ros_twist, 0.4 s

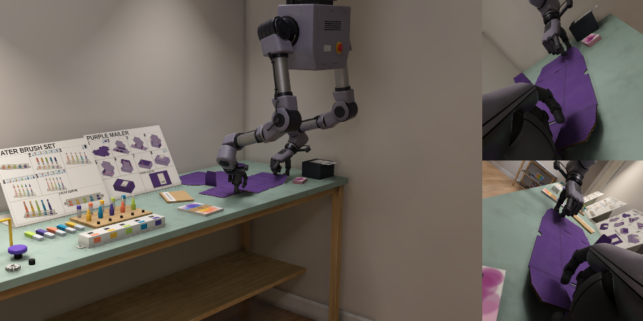R 282 -162 18, 3 17 -98, 20 96 18, 22, tips 16 22 108, 23 74 109, 5 43 74, -11 40 66, -27 38 60. L 254 166 18, 6 -16 -99, -37 91 -17, 22, tips 16 -22 108, 23 -75 110, 5 -44 75, -11 -40 66, -27 -38 60. Base. Camera -1495 2268 693, 63 -76 -19, -77 -64 0

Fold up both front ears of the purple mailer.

right_twist: {linear: {x: -0.010, y: 0.071, z: -0.015}, angular: {x: 0.06, y: -0.02, z: 0.28}}
right_gripper: {position: 0.025}
right_thumb: {thumb_x: 0.000, thumb_y: 0.000, thumb_z: 0.000}
right_index: {index_x: 0.000, index_y: 0.000, index_z: 0.000}
right_middle: {middle_x: 0.000, middle_y: 0.000, middle_z: 0.000}
right_ring: {ring_x: 0.000, ring_y: 0.000, ring_z: 0.000}
right_little: {little_x: 0.000, little_y: 0.000, little_z: 0.000}
left_twist: {linear: {x: 0.002, y: -0.072, z: -0.015}, angular: {x: -0.07, y: -0.03, z: -0.30}}
left_gripper: {position: 0.025}
left_thumb: {thumb_x: 0.000, thumb_y: 0.004, thumb_z: 0.000}
left_index: {index_x: 0.000, index_y: 0.000, index_z: 0.000}
left_middle: {middle_x: 0.000, middle_y: 0.000, middle_z: 0.000}
left_ring: {ring_x: 0.000, ring_y: 0.000, ring_z: 0.000}
left_little: {little_x: 0.000, little_y: 0.000, little_z: 0.000}
cmd_vel: {linear: {x: 0.000, y: 0.000}, angular: {z: 0.000}}
